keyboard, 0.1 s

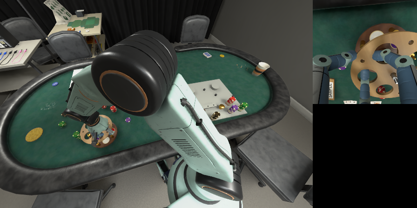R -287 583 205, -1 100 1, -94 -2 33, 31, tips 0 -25 145, 20 12 145, -21 12 145. Base. Camera 1477, 0 83 56, 100 0 0

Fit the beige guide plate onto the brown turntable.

> f9 x15
